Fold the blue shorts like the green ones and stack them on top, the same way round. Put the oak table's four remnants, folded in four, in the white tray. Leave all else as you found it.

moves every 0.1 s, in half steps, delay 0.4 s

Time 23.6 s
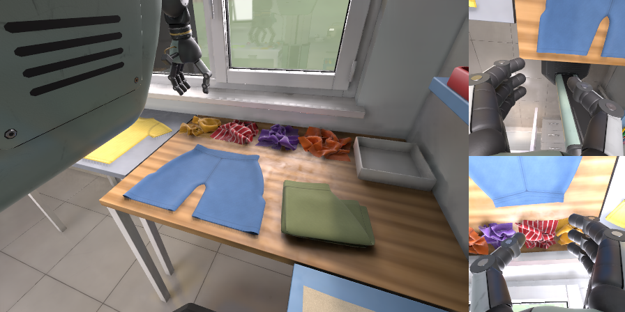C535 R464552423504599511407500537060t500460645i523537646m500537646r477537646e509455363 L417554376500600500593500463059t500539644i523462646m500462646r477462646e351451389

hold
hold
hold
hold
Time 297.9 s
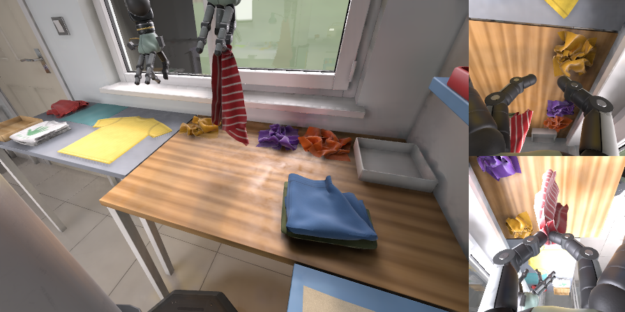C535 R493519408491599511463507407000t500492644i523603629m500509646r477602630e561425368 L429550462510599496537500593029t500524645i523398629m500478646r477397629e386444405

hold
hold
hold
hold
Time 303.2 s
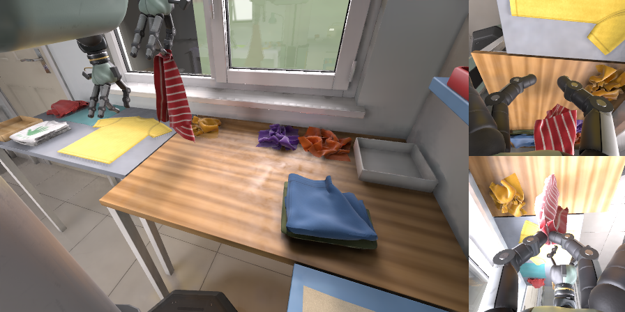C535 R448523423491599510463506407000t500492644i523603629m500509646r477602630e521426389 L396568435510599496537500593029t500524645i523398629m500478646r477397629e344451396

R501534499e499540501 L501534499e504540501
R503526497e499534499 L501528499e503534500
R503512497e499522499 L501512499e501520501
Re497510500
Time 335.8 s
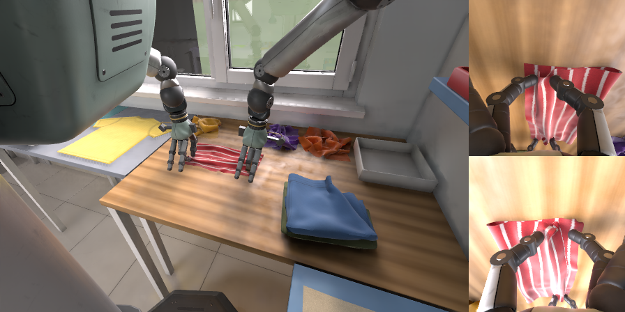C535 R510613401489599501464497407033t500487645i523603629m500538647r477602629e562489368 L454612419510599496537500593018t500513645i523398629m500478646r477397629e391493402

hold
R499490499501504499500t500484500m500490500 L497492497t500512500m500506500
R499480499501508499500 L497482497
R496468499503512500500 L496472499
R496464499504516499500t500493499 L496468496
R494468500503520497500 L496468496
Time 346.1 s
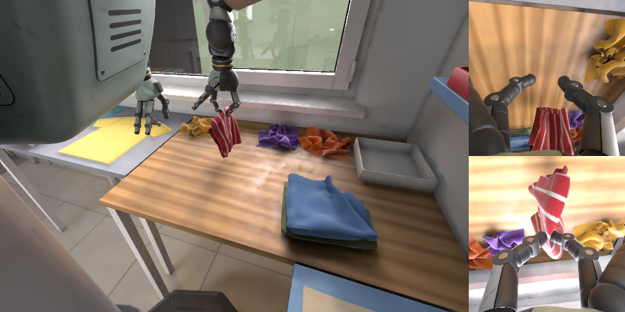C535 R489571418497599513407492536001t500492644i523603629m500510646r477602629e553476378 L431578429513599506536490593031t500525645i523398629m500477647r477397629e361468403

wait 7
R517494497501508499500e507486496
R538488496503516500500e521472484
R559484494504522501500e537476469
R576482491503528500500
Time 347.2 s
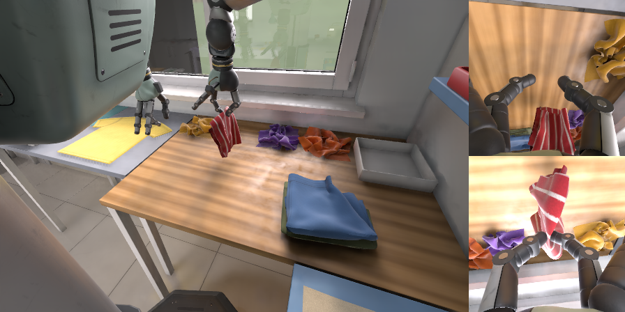C535 R489571418497599513407492536001t500492644i523603629m500510646r477602629e553476378 L431578429513599506536490593031t500525645i523398629m500477647r477397629e361468403

R583480490503532500500
R582480491503532500500
R583482493504532499500
R583484493504532499500
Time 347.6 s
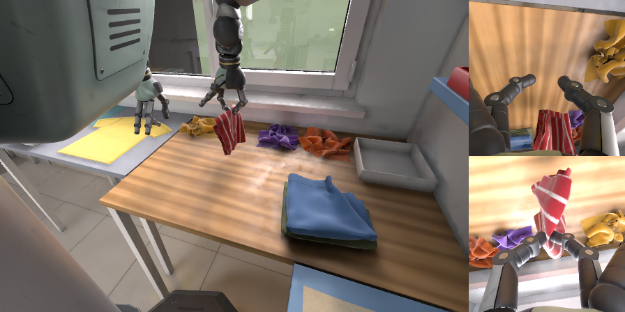C535 R496569417499599515411492545001t500492644i523603629m500510646r477602629e558471374 L431578429513599506536490593031t500525645i523398629m500477647r477397629e362468403

R581486493503532500500
R581488493503532500500e531496452
R583490493504532499500e527492453
R583490493504534499500
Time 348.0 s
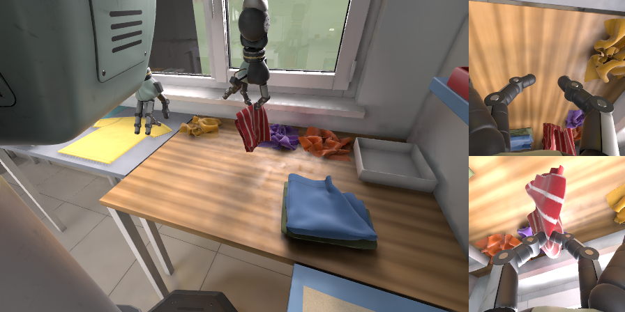C535 R515565416503598517425491565001t500492644i523603629m500510646r477602629e569470363 L431578429513599506536490593031t500525645i523398629m500477647r477397629e361468403

R582492491504532499500
R581494493504530499500
R582498494504530499500
R585500494504530499500
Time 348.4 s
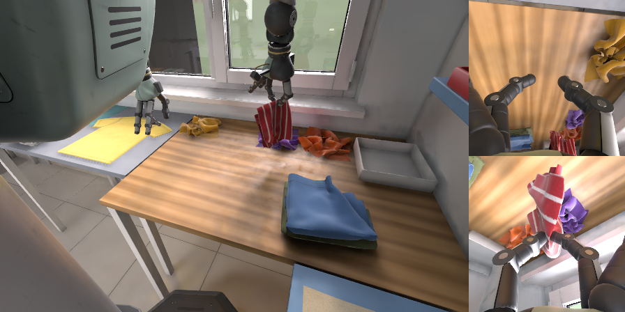C535 R534563415507598518443489581001t500492644i523603629m500510646r477602629e576469351 L431578429513599506536490593031t500525645i523398629m500477647r477397629e362468403

R586500496504528499500
R589500496504528499500
R588502494504528499500
R588502494506526497500e508500480
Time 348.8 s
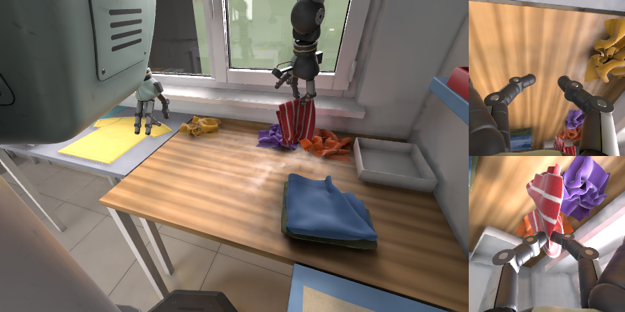C535 R552562414512597519463487592001t500492644i523603629m500510646r477602629e581470341 L431578429513599506536490593031t500525645i523398629m500477647r477397629e362468403

R585502497507526499500e504496484
R586502496506528500500
R581504493504528499500
R579506491506528497500
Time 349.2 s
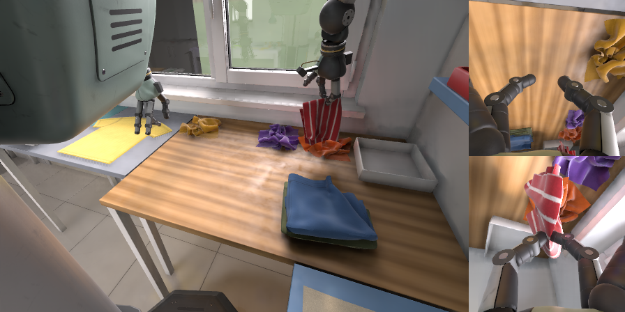C535 R573563413517597518484484597001t500492644i523603629m500510646r477602629e584471334 L431578429513599506536490593031t500525645i523398629m500477647r477397629e361468403

R576506491506528497500
R571506489504526499500
R565506489506522500500
R561508487506516500500
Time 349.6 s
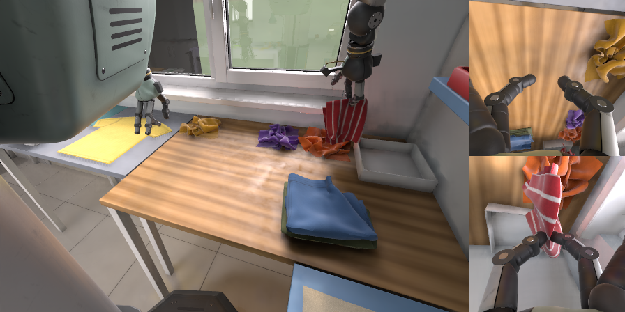C535 R592564413521596518504481598001t500492644i523603629m500510646r477602629e585471330 L431578429513599506536490593031t500525645i523398629m500477647r477397629e361468403

R559514486504512501500
R555516487506510503500
R552518484506508503500
R548518483506508503500
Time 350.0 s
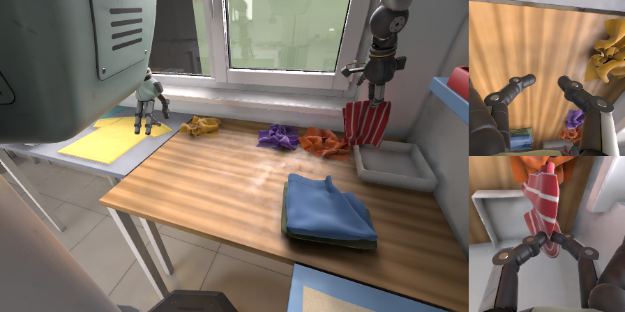C535 R608566411525595517523477595001t500492644i523603629m500510646r477602629e585472329 L431578429513599506536490593031t500525645i523398629m500477647r477397629e361468403

R537516486504508501500
R524510490503506500500
R508504494
R500498497
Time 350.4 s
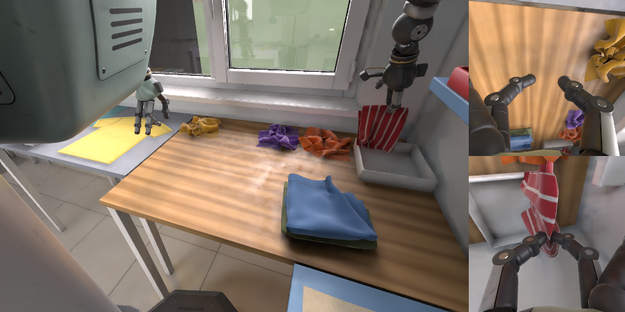C535 R621570408525595518531475592000t500492644i523603629m500510646r477602629e585474328 L431578429513599506536490593031t500525645i523398629m500477647r477397629e361468403

hold
hold
R497498497501500501500
hold
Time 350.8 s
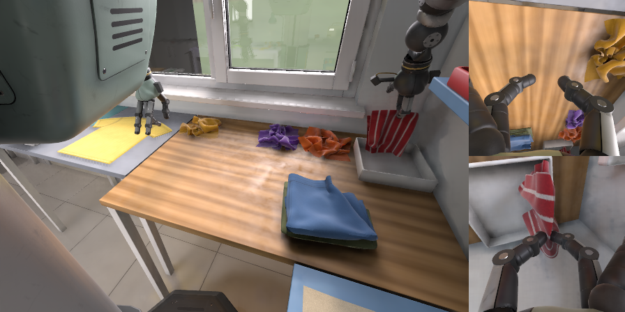C535 R627573406524595519535473590000t500492644i523603629m500510646r477602629e585475328 L431578429513599506536490593031t500525645i523398629m500477647r477397629e361468403

hold
R499496499
hold
hold
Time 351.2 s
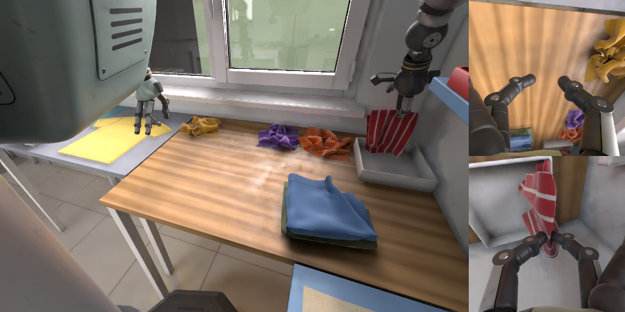C535 R627573406524595519535473590000t500492644i523603629m500510646r477602629e585475328 L431578429513599506536490593031t500525645i523398629m500477647r477397629e361468403

hold
hold
hold
hold
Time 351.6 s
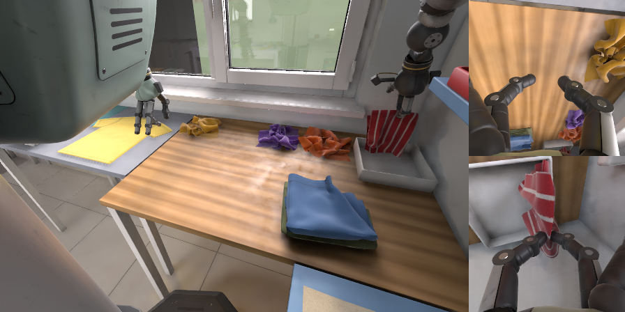C535 R627573406524595519535473590000t500492644i523603629m500510646r477602629e585475328 L431578429513599506536490593031t500525645i523398629m500477647r477397629e361468403

hold
hold
hold
hold
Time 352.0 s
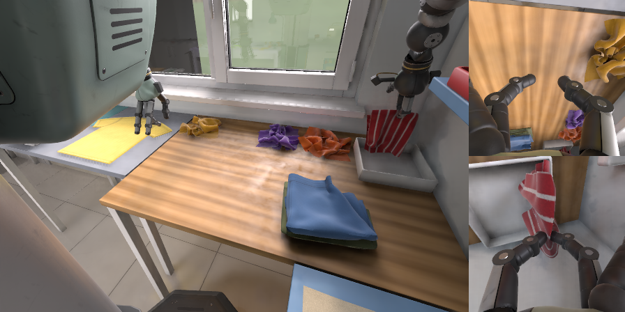C535 R627573406524595519535473590000t500492644i523603629m500510646r477602629e585475328 L431578429513599506536490593031t500525645i523398629m500477647r477397629e361468403

hold
hold
hold
hold
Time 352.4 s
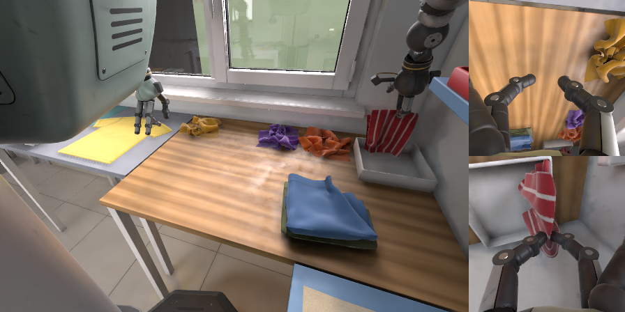C535 R627573406524595519535473590000t500492644i523603629m500510646r477602629e585475328 L431578429513599506536490593031t500525645i523398629m500477647r477397629e361468403

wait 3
R497506497501502499500
R494518494503502497500
R491530492504500493500
R493538487506500492500
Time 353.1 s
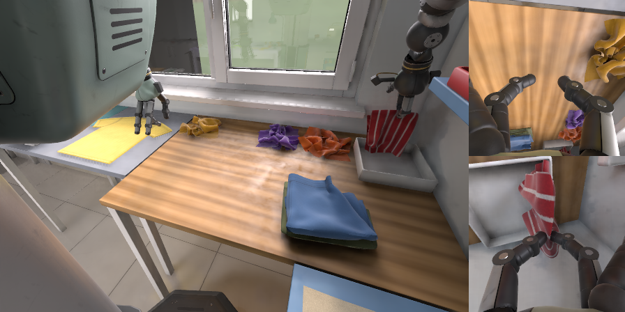C535 R627573406524595519535473590000t500492644i523603629m500510646r477602629e585475328 L431578429513599506536490593031t500525645i523398629m500477647r477397629e361468403

R491540483507502493500
R489540477506502494500
R487536473504500496500
R486536469503500497500
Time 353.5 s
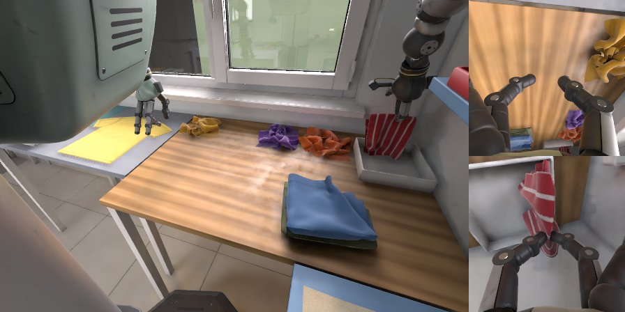C535 R627578406526594521535471589000t500492644i523603629m500510646r477602629e585476327 L431578429513599506536490593031t500525645i523398629m500477647r477397629e361468403

R484536465500500500500
R486532466497500503500
R486530466494500503500
R486528466493500504500
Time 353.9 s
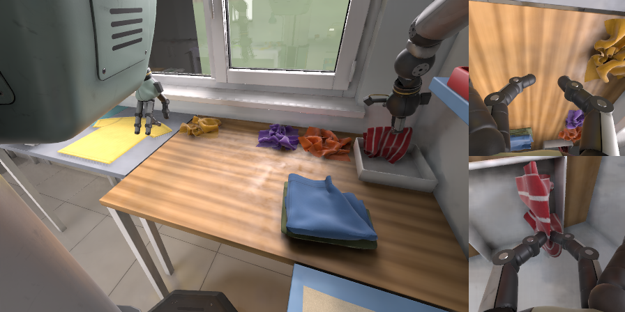C535 R625586401531592524534466588000t500492644i523603629m500510646r477602629e586478323 L431578429513599506536490593031t500525645i523398629m500477647r477397629e361468403

R483528463492498506500
R483526460487498507500
R486524466486500509500
R490524476489500509500
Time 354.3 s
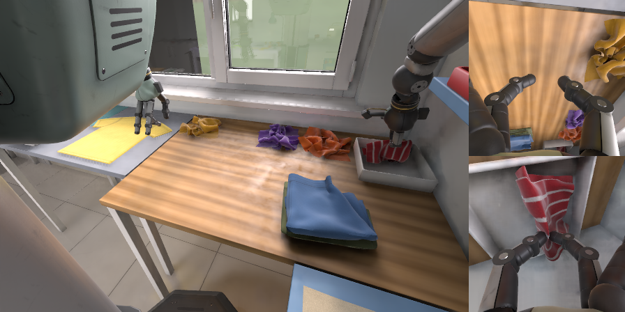C535 R622594394530593522535468588000t500492644i523603629m500510646r477602629e586479321 L431578429513599506536490593031t500525645i523398629m500477647r477397629e361468403

R493524487492500506500e493506530
R499522496494500503500
R499520504
R499522501497500503500
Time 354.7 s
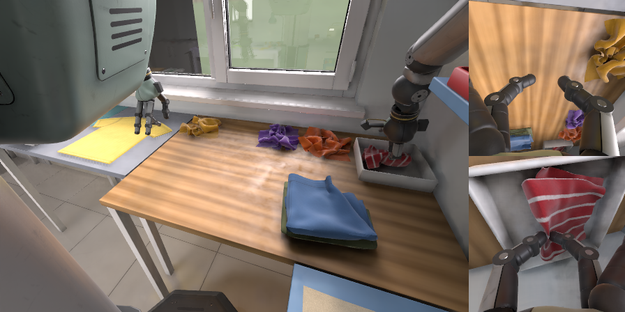C535 R619601387525596514536477591000t500492644i523603629m500510646r477602629e586481322 L431578429513599506536490593031t500525645i523398629m500477647r477397629e361468403

R501514504
R501508504
R499504501
hold
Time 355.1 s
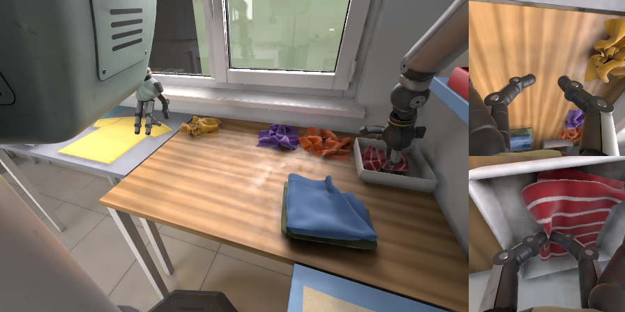C535 R619607385522597510536483592000t500492644i523603629m500510646r477602629e585483327 L431578429513599506536490593031t500525645i523398629m500477647r477397629e361468403

hold
R499496499
Rt500495501m500508501
hold
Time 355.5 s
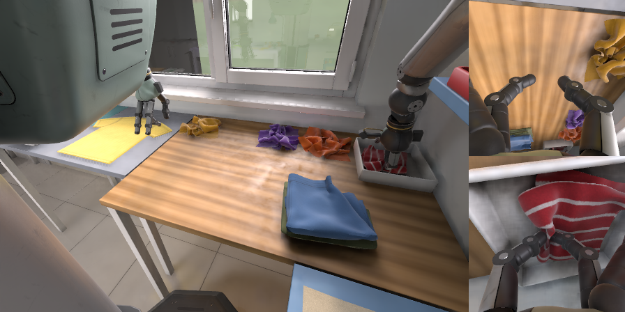C535 R619610386521597509536484592001t500492644i523603629m500510646r477602629e584485330 L431578429513599506536490593031t500525645i523398629m500477647r477397629e361468403

Rt500496501
hold
hold
hold
hold
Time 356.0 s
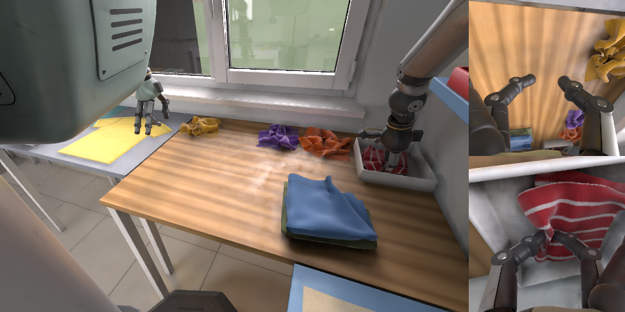C535 R619609386521597509536484592010t500488645i523603629m500516647r477602629e584485330 L431578429513599506536490593031t500525645i523398629m500477647r477397629e361468403

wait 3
R497492497
R497484497
R496478490
R493472484
R490462487
R490454493499500501500
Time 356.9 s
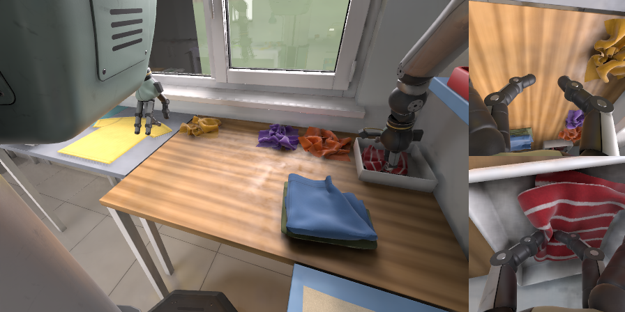C535 R619609386521597509536484592012t500488645i523603629m500518647r477602629e584484330 L431578429513599506536490593031t500525645i523398629m500477647r477397629e361468403

R492446503497498500500
R490438513499494499500
R490434524499492499500
R489434534497490500500
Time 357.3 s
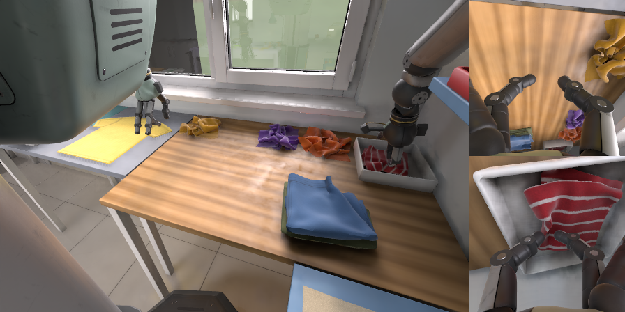C535 R618602384521597509536484592012t500488645i523603629m500518647r477602629e585481325 L431578429513599506536490593031t500525645i523398629m500477647r477397629e361468403

R489444534497492500500
R492460528499494499500
R494478514
R497490503
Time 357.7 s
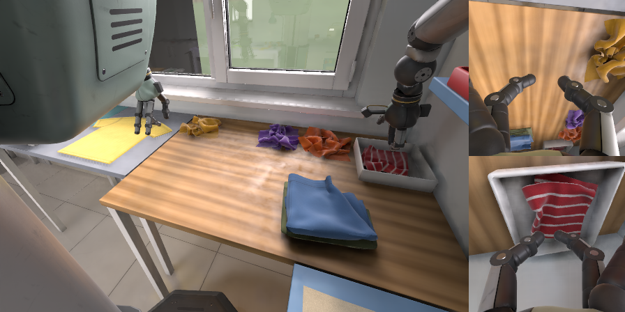C535 R616589388521597509532485594013t500488645i523603629m500518647r477602629e586477321 L431578429513599506536490593031t500525645i523398629m500477647r477397629e361468403

hold
hold
R501516501493502501500
R506538503486504503500
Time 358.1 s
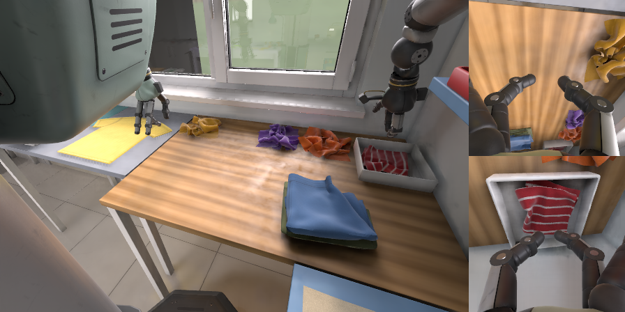C535 R615582394521597509528485595013t500488645i523603629m500518647r477602629e586476323 L431578429513599506536490593031t500525645i523398629m500477647r477397629e361468403

R510556504479506504500e472524599
R514564503473508504500
R513560504473510504500
R504556496476508504500
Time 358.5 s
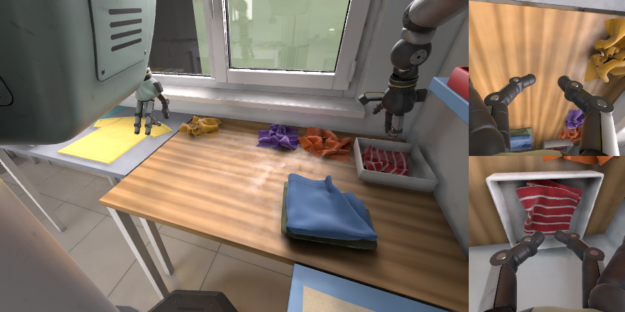C535 R616585394520598505529489595013t500488645i523603629m500518647r477602629e586477325 L431578429513599506536490593031t500525645i523398629m500477647r477397629e361468403

R499544487486504503500
R494538477496502499500
R491530469
R490520467
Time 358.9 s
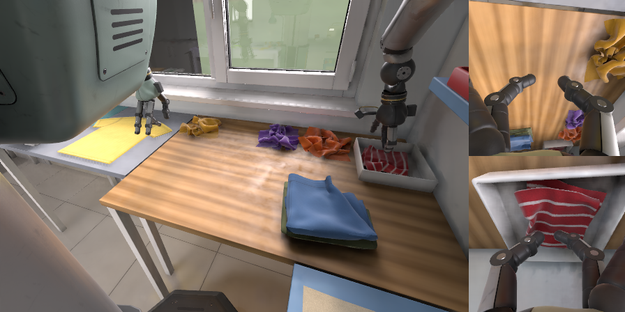C535 R618599394515598485535509593013t500488645i523603629m500518647r477602629e577485348 L431578429513599506536490593031t500525645i523398629m500477647r477397629e361468403

R489516472500500500500
R487512476
R489508480
R491504483
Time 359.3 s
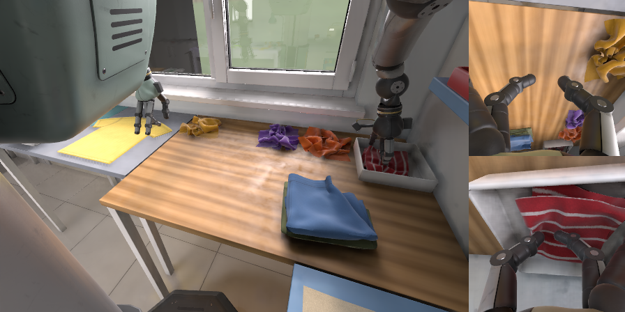C535 R617607389515597481536513592013t500488645i523603629m500518647r477602629e572492354 L431578429513599506536490593031t500525645i523398629m500477647r477397629e361468403

R493492490
R494478494
R494466497504496499500e516468484
R490458501508494497500e524464473
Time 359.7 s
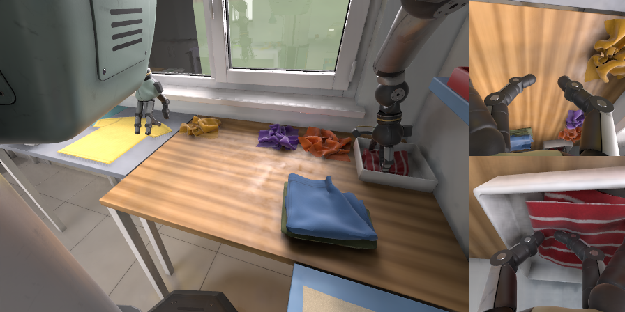C535 R615610385515597481536513592013t500488645i523603629m500518647r477602629e574492349 L431578429513599506536490593031t500525645i523398629m500477647r477397629e361468403

R487450507510492496500
R483442511513490496500
R480434517513488496500
R479432521513488496500
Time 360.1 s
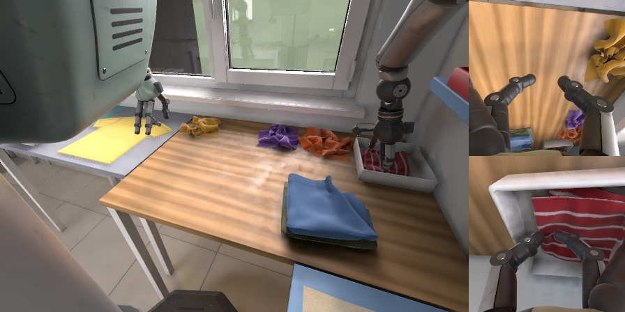C535 R614606384516597483535511593013t500488645i523603629m500518647r477602629e577488346 L431578429513599506536490593031t500525645i523398629m500477647r477397629e361468403

R480440523510490496500
R483450517507494496500
R489470509504496499500
hold
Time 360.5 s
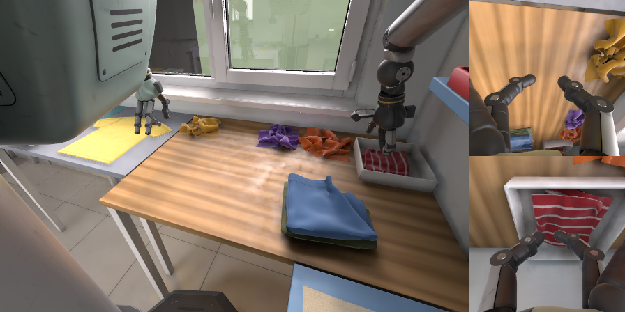C535 R611593388520598493527501596013t500488645i523603629m500518647r477602629e583480334 L431578429513599506536490593031t500525645i523398629m500477647r477397629e361468403

hold
hold
R486494503500494500500
R470492507500486500500
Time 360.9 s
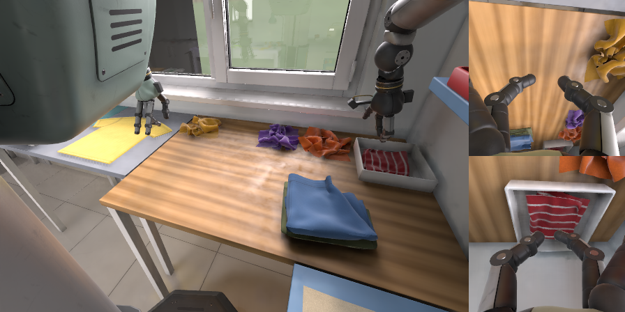C535 R609585392522597499523495597013t500488645i523603629m500518647r477602629e585477328 L431578429513599506536490593031t500525645i523398629m500477647r477397629e361468403

R453488513501476501500
R441486517501470501500
R436486519503468500500
R436490519503468503500
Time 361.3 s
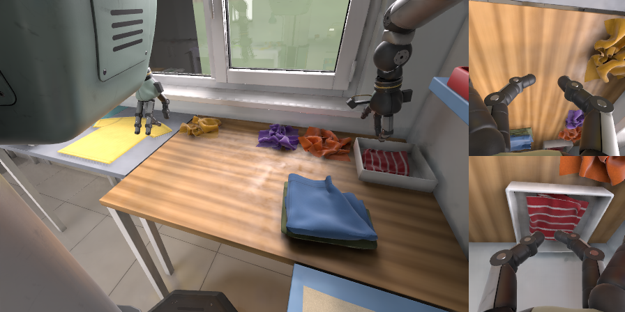C535 R607584392522598500520496598013t500488645i523603629m500518647r477602629e585476328 L431578429513599506536490593031t500525645i523398629m500477647r477397629e361468403

R438492520503468503500
R436494521501468501500e497494517
R436494521501468501500e494496523
R434494524501468501500e496498521
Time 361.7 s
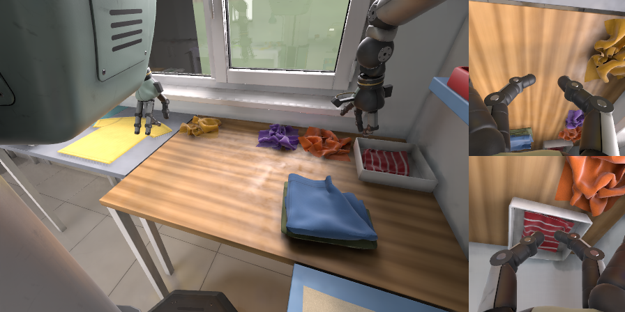C535 R594582396521598506498494600013t500488645i523603629m500518647r477602629e585476327 L431578429513599506536490593031t500525645i523398629m500477647r477397629e361468403

R434496521501468501500e494502523
R434496524501468501500e493502527
R432498526499468501500e489500540
R429500526496468501500
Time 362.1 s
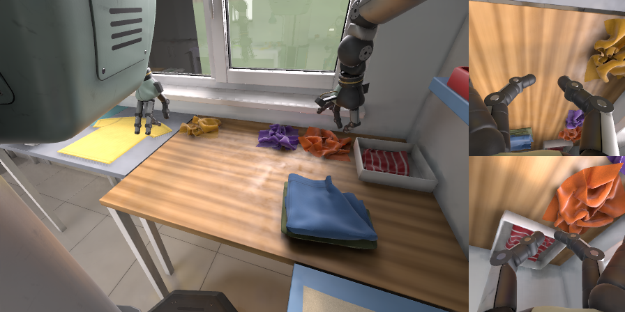C535 R581581402517598512474493596013t500488645i523603629m500518647r477602629e585475329 L431578429513599506536490593031t500525645i523398629m500477647r477397629e362468403

R428502530496466501500
R428506530497468500500
R428506530497468500500
R427508531497468500500
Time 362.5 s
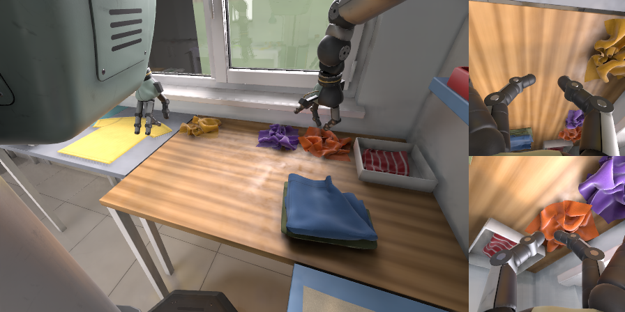C535 R566581407512598515451493587013t500488645i523603629m500518647r477602629e583475335 L431578429513599506536490593031t500525645i523398629m500477647r477397629e361468403

R432510531497470500500e468502561
R434512530496468501500
R438512531496468501500
R442516527497470500500
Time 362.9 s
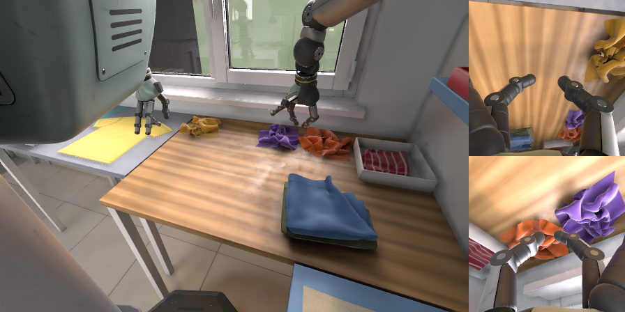C535 R551583415508599515431495572013t500488645i523603629m500518647r477602629e579476346 L431578429513599506536490593031t500525645i523398629m500477647r477397629e362468403

R446520526497474500500
R452526526499480499500
R455534528499484499500
R460540528499486499500
